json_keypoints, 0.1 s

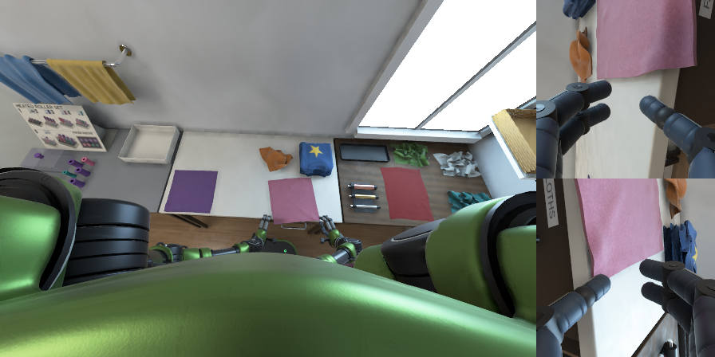R 292 -285 831, 82 36 -46, 49 0 87, 26, tips 0 -22 145, 12 21 146, -12 21 147. L 283 17 831, 87 -25 -42, -43 1 -90, 25, tips 0 21 146, 12 -21 147, -12 -21 147. Base. Head 3 66. Camera 91 2 1826, 41 2 -91, 5 -100 0
{"right": {"points": [194.4, -327.9, 885.4, 281.2, -285.3, 810.7, 303.5, -285.1, 850.8], "thumb": [0.0, -22.1, 145.5], "index": [11.5, 20.7, 146.5], "middle": [-11.5, 21.0, 146.5]}, "left": {"points": [178.5, 46.8, 881.1, 273.6, 16.9, 810.7, 293.0, 16.6, 851.3], "thumb": [0.0, 21.3, 145.6], "index": [11.5, -20.8, 146.9], "middle": [-11.5, -20.7, 146.7]}, "base": [0.0, 0.0, 0.000], "head": [0.049, 1.151]}

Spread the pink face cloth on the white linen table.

{"right": {"points": [204.1, -333.7, 912.6, 283.4, -290.0, 830.5, 309.5, -289.7, 869.1], "thumb": [0.0, -22.2, 146.0], "index": [11.5, 20.9, 146.5], "middle": [-11.5, 21.0, 146.4]}, "left": {"points": [183.5, 53.1, 908.1, 272.6, 22.9, 830.3, 295.4, 22.8, 869.8], "thumb": [0.0, 22.0, 145.8], "index": [11.5, -21.2, 147.2], "middle": [-11.5, -20.4, 147.0]}}
